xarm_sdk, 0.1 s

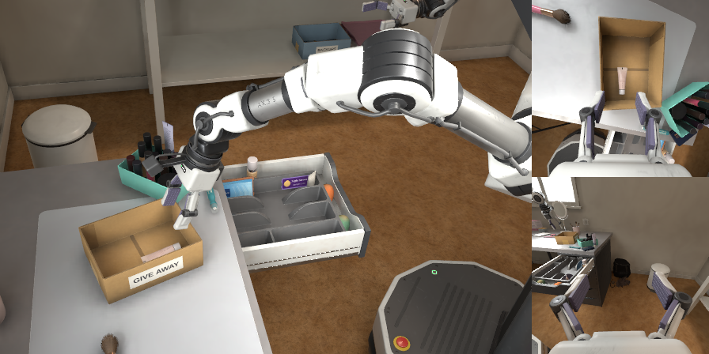R 602 -350 320, 61 79 -7, 79 -61 7, 96. L 617 560 267, 29 25 -92, 85 -51 13, 50. Camera 129 1125 1004, 35 -66 -66, -86 -51 5
right.set_servo_cartesian([602.1, -349.9, 320.1, 134.5, -84.2, 97.9])
right.set_gripper_position(850)
left.set_servo_cartesian([617.4, 560.3, 267.2, 172.2, -21.2, 62.1])
left.set_gripper_position(446)

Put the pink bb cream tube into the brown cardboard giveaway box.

finish()
